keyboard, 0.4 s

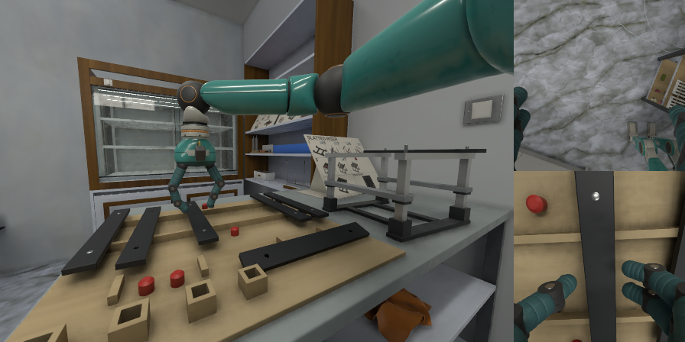R -138 116 410, -1 100 0, -89 0 -46, 42, tips 0 -30 145, 12 29 146, -12 29 147. L -614 -171 -143, -19 97 18, 70 0 71, 126, tips 0 75 145, 12 -74 147, -12 -74 147. Base. Head -46 6. Camera 184, 0 10 100, 100 0 0

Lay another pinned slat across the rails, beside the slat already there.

R> f28 q1
